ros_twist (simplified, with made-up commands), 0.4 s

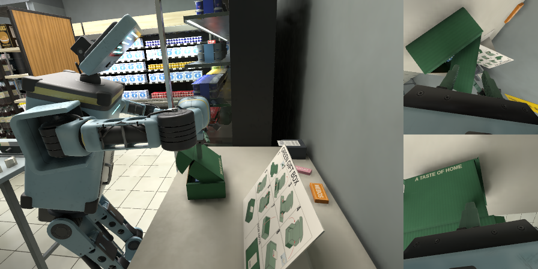R 452 -61 189, 1 0 -100, -22 -98 0, 0. L 508 154 140, 15 -92 -37, 62 -21 76, 53. Base. Camera 338 -903 604, 14 93 -35, 98 -18 -7

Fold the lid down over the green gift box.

right_twist: {linear: {x: -0.074, y: 0.018, z: -0.126}, angular: {x: 0.00, y: 0.00, z: 0.00}}
right_gripper: {position: 0.000}
left_twist: {linear: {x: 0.023, y: 0.087, z: 0.045}, angular: {x: 0.30, y: 0.03, z: -0.36}}
left_gripper: {position: 0.000}
cmd_vel: {linear: {x: 0.000, y: 0.000}, angular: {z: 0.000}}
